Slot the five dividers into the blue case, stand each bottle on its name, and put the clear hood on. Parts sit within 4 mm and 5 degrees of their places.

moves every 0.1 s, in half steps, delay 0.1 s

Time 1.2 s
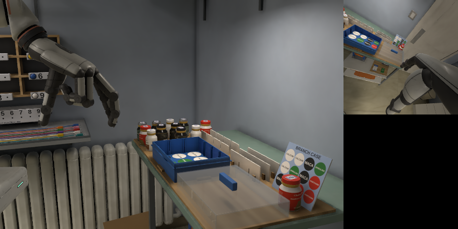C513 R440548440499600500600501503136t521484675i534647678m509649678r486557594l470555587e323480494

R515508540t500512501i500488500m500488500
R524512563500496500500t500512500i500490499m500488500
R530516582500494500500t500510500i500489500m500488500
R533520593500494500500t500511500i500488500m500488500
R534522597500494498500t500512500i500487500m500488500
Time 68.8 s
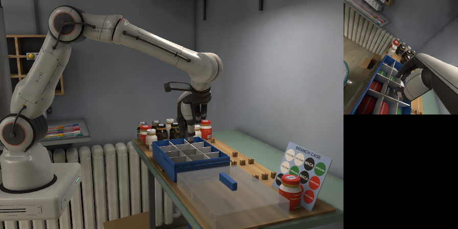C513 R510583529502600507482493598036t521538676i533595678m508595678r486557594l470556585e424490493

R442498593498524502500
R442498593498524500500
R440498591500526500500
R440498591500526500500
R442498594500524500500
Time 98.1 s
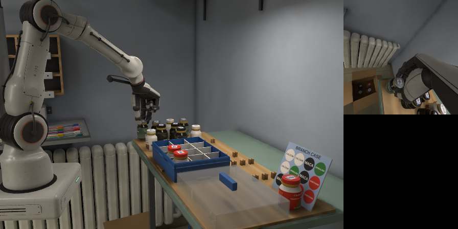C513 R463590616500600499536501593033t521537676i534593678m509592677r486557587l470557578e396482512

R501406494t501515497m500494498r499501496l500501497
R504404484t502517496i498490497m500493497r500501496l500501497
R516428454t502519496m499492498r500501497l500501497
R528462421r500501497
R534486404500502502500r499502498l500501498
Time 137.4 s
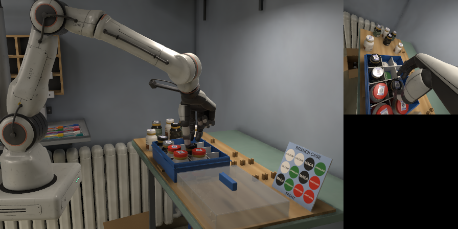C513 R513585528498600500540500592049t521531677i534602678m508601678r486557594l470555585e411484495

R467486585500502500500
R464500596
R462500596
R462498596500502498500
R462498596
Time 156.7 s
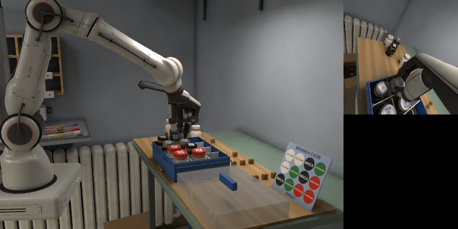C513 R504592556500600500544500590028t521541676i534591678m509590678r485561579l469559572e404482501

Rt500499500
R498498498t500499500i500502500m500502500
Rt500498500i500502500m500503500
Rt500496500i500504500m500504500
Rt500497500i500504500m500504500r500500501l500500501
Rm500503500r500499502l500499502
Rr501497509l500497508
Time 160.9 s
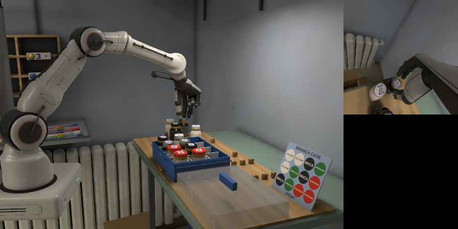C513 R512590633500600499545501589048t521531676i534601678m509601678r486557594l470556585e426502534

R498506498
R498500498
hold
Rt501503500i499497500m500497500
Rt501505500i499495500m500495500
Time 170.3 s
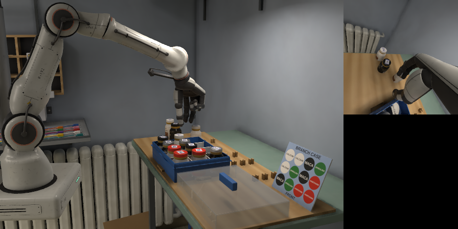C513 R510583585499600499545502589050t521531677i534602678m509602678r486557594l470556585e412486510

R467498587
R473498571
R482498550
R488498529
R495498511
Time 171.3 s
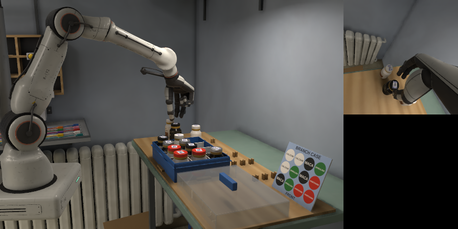C513 R501583609499600500545501589050t521531677i534602678m509602678r486557594l470556585e412488518

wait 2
R498508498
R498520498
R498536498
R499542496
R497536496
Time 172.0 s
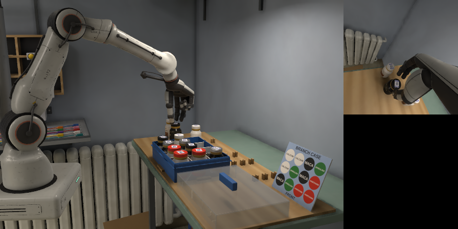C513 R501589609499600499545501589050t521531677i534602678m509602678r486557594l470556585e413488519

R498522498
hold
R498502498
hold
Rt500506500i500493500m500495500
hold
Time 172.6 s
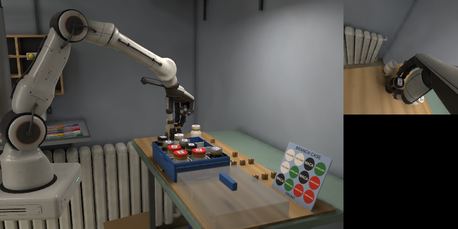C513 R501593609499600500545501589050t521531677i534602679m509602678r486557594l470556585e415489520

Ri500493500m500495500
Rt500504500i500493500m500495500
Rt500499500i500498499m500495500
Rm500495500
Rm500499500
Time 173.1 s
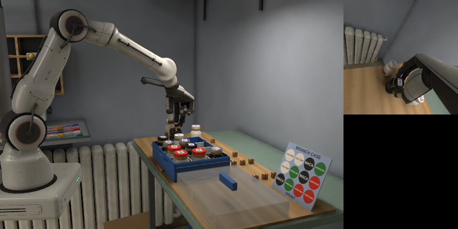C513 R501593609499600500545501589037t521535677i534594678m509594678r486557594l470556585e415489520

Rt501510498i499494499m500498499r500500499l500500499
Rt501516497i499491499m500496498r500500496l500500496
Rt501514497i499492499l501500496
R498490498t501514497i499491498m500495498r500500496l501501496
R498476498t501514497r500500496l501501496
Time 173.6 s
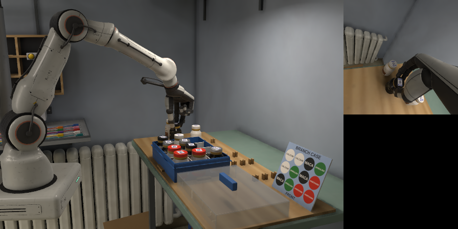C513 R501593609499600500545501589034t521537677i534593678m509593678r486557590l470556581e415489520

R498452498m500494498r500500496
R498424498t502515497r500501496l500501497
R501404492t502516497i498491498r500501496l500501497
R504398480t502517496i498490497m499493497r499501496l500501497
R514418455t502519495i498489497r499501496l500501497
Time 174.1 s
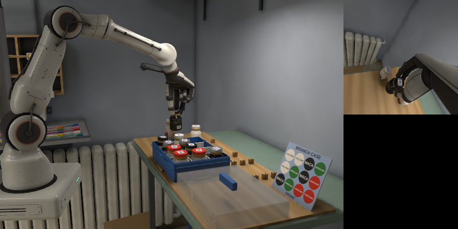C513 R502576608500600500545500589034t521537677i534593678m509593678r486558584l470558576e411487517

R526454425500498500500m500492497l500501497
R533484399r500502498l500501498
R536498392
R535500394
R535500394r499502499
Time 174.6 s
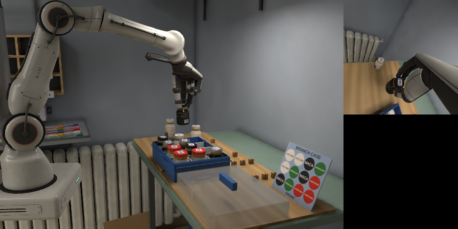C513 R510567585500600501545500590034t521537677i534593678m509592677r486560580l469559573e408484509

R536500394
R536500392
R536498392
R536498392
R535500396
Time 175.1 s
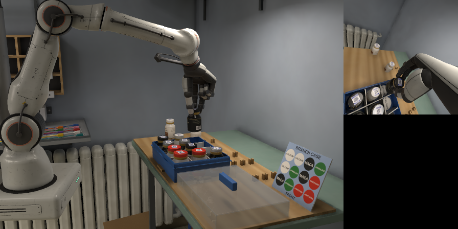C513 R520567557500600501544499590034t521537677i534593678m509592677r485561579l469559572e410484502

R533500399
R530498409
R523500426
R517498446
R510498467
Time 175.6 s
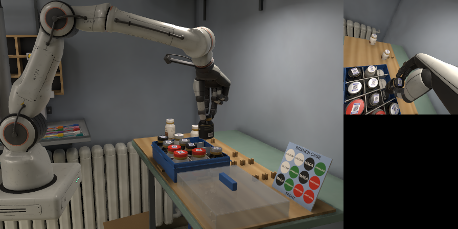C513 R528568534499600501545499590034t521537677i534593678m509592677r485561579l469559572e416486497

R504498480
hold
hold
hold
hold
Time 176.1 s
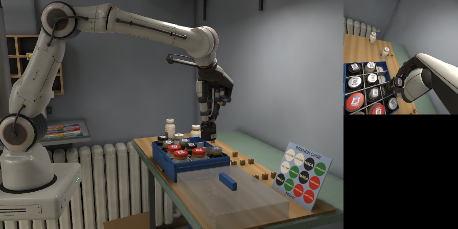C513 R529568530499600500545500590034t521537677i534593678m509592677r485561579l469559572e418487495

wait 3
R500508500500500502500
R502520500501500506500
R502536500
R500544498502500502500
R496542500
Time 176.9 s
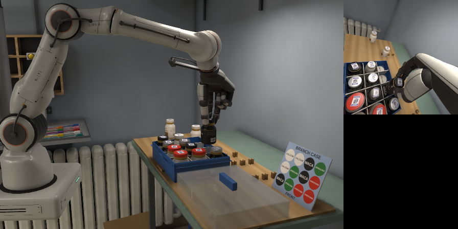C513 R530572530496600500544501590034t521537677i534593678m509592677r485561579l469559572e421488496

R498536500t503519496i498488497m499493498
R498540500
R498548498
R496550498
R498542498
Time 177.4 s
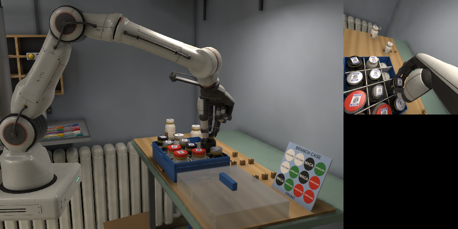C513 R530585530496600501544501590034t521537677i534593678m508592678r485561579l469559572e424490496

R498530498
R498518500t502514496i499491497m500495498
R498506500t501505499i500497499m500498499
Rt500499500i500501500m500501500
R498498498t500499500i500502500
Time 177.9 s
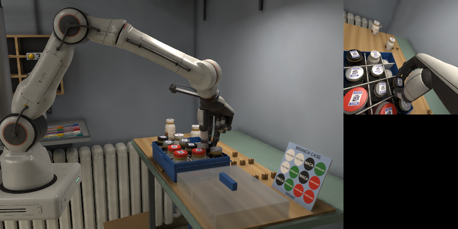C513 R530592530496600501544501590035t521537677i534593678m508592678r485561579l469559572e426491496

Rt500499500i500502500m500502500
Rt500498500i500502500m500503500
Rt500495500i499507500m500506500r500499502l500499502
Rm500506500l500500504
Rt500498500i500504500r500497508l501497507
Rr500498506l501498504
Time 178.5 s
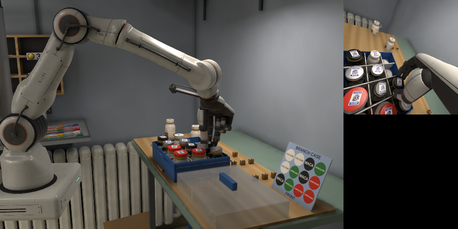C513 R530592530496600501544501590047t521531677i533601678m508599678r486560581l468559574e426491496

Rt500501500l501498507
Rr500500503l501499505
Rm501500500r500500503l501499504
Rr500500503l501500502
Rr500500503
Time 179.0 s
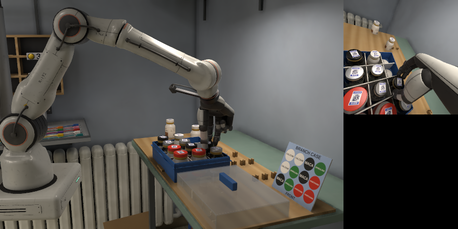C513 R530592530496600501544501590048t521532677i534601678m509601678r486558589l469556583e426491496

R498496500r500500503
R498484500
R498470502t500503500i500497500m500498500r500499502
R496452520t500505499i499497499r500499500
R495444544t500502500i500498500r500500501
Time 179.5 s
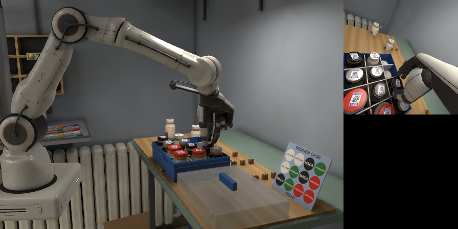C513 R530588531496600501545501590045t521533677i534600678m509600678r486557593l470556584e425490496

R491462575500500498500
R488488599
R488500611498500498500
R488500611
R486498611
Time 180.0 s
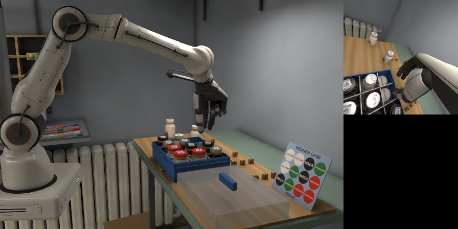C513 R528582555497600500545502589043t521534677i534599678m509599678r486557594l470556584e422489502

R486498611502500496500
R486498611
R486498609
R490498597500500496500
R492500580
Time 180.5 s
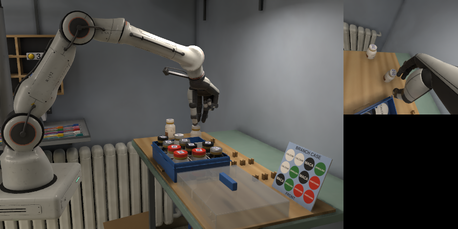C513 R524582585498600499545502589043t521534677i534599678m509599678r486557594l470556584e423491512

R493498556
R494500532
R496498514
R498498502
hold
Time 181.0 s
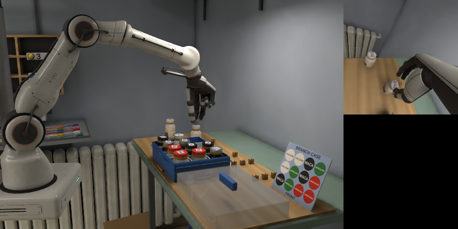C513 R523583596499600499545501589043t521534677i534599678m509599678r486557594l470556584e425494517

hold
hold
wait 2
R499496496
hold
hold
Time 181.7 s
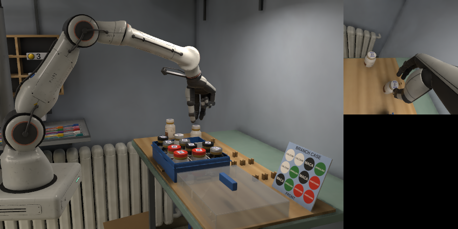C513 R524582596499600499545501589043t521534677i534599678m509599678r486557594l470556584e424494517

hold
R498508498
R500520496
R500536496
R498542498
R496536498
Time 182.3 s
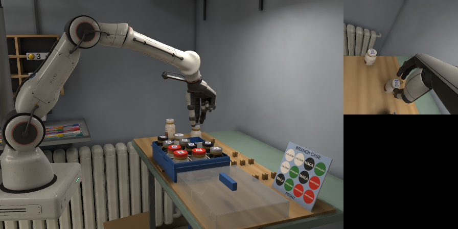C513 R524588595499600499545501589043t521534677i534599678m509599678r486557594l470556584e426494518

R498522498
R498508498
hold
hold
R498496498t500503500i500496500m500497500
Rt500505500i500494500m500495500
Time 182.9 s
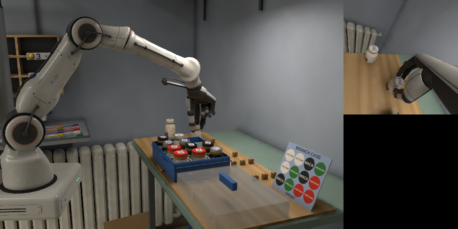C513 R524593595499600499545501589043t521534677i534599678m509599678r486557594l470556584e427495518

Rt500505500i500494500m500495500
Rt500505500i500494500m500495500
Rt500505500i500494500m500495500
Rt500499500i500499500m500495500
Ri499500499m500495500
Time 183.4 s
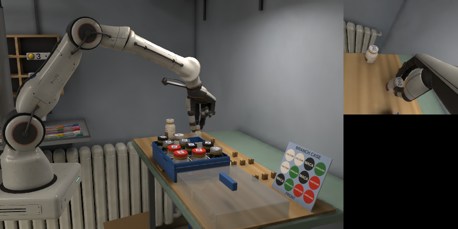C513 R524593595499600499545501589031t521539677i534592679m509592678r486557594l470556584e427495518

Rt501506498i499495498m500499499
Rt501515497i499491498m499497498r500500497l500500497
Rt501518496i499490498m499496498r500500496l501500496
R498496498r500500496l501501496
R498486498m500495498r500500496l501501496
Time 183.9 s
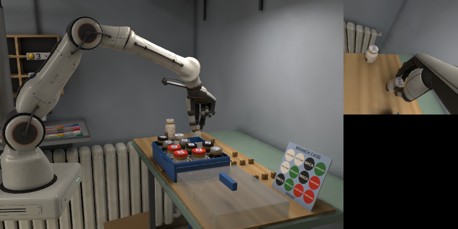C513 R524593595499600499545501589028t520541677i534591678m509590677r486557591l470556582e427495518

R498472498i498490497r500500496
R498446498t503515496r500501496l500501497
R498424498t503516496i498489497m500494498r500501496l500501497
R499406496t503517496r500501496l500501497
R498406486r500501496l500501497
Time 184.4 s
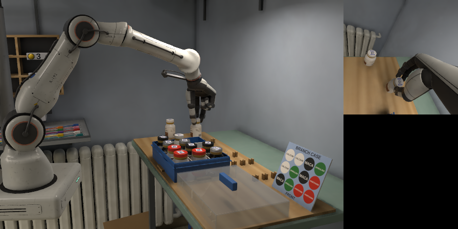C513 R524583595500600500545500589028t520541677i534591678m509589677r486558585l470558577e424493517

R500428454t503519495i498488497m500493498r500501497l500501497
R500458421t503520494i498487496m500493497r499501497
R500482403t503520495r499502498
R499494399
R499500397
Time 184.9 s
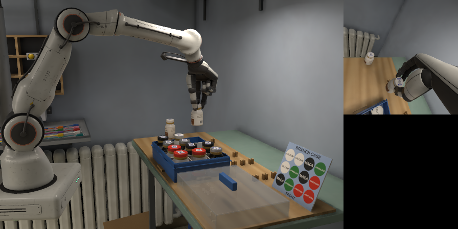C513 R524567581500600500545500589027t521541676i534590678m509589677r486559580l469559573e419489510

R499500395
R498500401
R497500409
R497500425
R497500441
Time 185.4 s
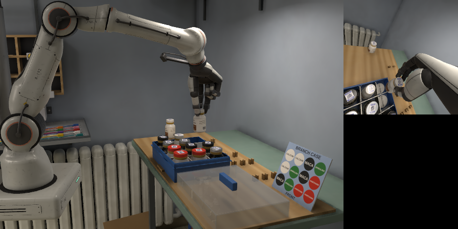C513 R524567555500600500545500589027t520541677i534590678m509589677r486560580l469559573e414486502

R499500462
R499500476
hold
R499498496
hold
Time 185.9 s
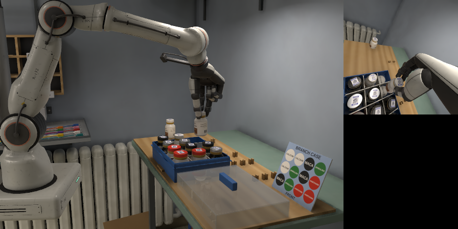C513 R524567545499600500545500589027t520541677i534590678m509589677r486560580l469559573e413485499

hold
hold
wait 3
R498508498502500500500
R500520498t504520495m500494498r500501499
R500534498502500502500
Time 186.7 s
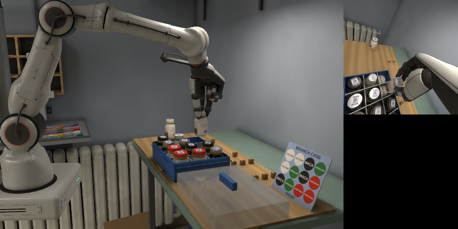C513 R524568545499600500545500589027t520541677i534590678m509589677r486560580l469559573e414485499

R500542498
R498542498
R498536500
R496540500
R496550500
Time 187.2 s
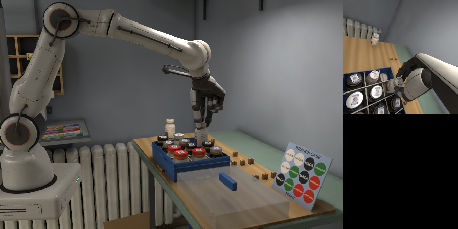C513 R525578545498600501545500590028t521541677i534590678m509589677r486561579l469559572e417487499

R498550498
R498542498
R498528498
R496518500t503515496i498490497m500495498
R498508498t501505499i499496499m500498499
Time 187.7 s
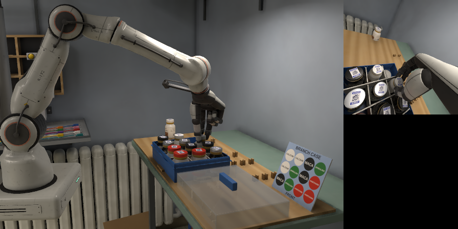C513 R525590545498600501545500589027t521541677i534590678m509589677r486561579l469559572e420488500

Rt500499500i500501500m500501500
Rt500499500i500501500m500502500
Rt500499500i500502500m500502500
Rt500498500i500502500m500502500
Rt500495500i500506500m500506500r500499502l500499502
Rr500496504
